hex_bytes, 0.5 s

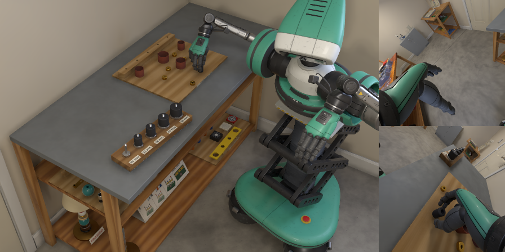R 63 1294 1867, 0 100 0, -45 0 -89, 38, tips 15 20 124, 24 73 125, 6 73 125, -10 41 66, -21 40 59. L 380 1029 1051, 0 100 0, 73 0 69, 96, tips 15 12 123, 21 -106 124, 4 -106 125, -13 -107 122, -28 -104 102. Base. Camera 1337, 0 67 74, 100 -1 0

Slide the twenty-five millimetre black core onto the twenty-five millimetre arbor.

800800800800800800C468028538018007888007FF7A1801800800800800800800800800800800800800000800800800800800800800800800800800800800800800800800800
